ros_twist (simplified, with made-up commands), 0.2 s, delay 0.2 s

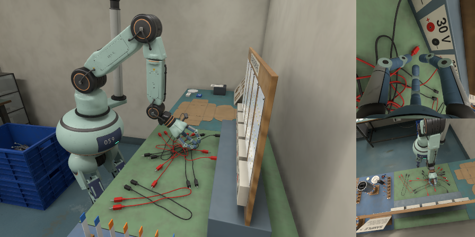R 446 200 52, 69 32 -65, 66 -65 38, 19, tips 0 -18 146, 15 8 146, -15 9 146. Base. Camera 860 -543 556, -52 75 -40, 82 57 -1

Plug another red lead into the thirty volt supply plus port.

twist: {linear: {x: 0.057, y: 0.026, z: -0.068}, angular: {x: 0.00, y: 0.00, z: 0.00}}
gripper: {position: 0.022}
thumb: {thumb_x: 0.000, thumb_y: 0.000, thumb_z: 0.000}
index: {index_x: 0.000, index_y: 0.000, index_z: 0.000}
middle: {middle_x: 0.000, middle_y: 0.000, middle_z: 0.000}
cmd_vel: {linear: {x: 0.000, y: 0.000}, angular: {z: 0.00}}
